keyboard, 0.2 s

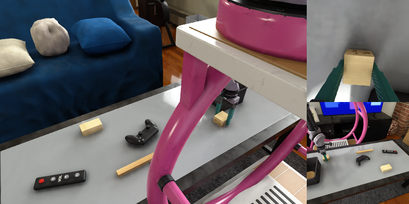R 303 642 684, 0 100 0, -61 0 79, 50. Camera 662, -1 62 78, 100 1 0

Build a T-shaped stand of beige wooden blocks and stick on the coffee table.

> a2 r27 x10
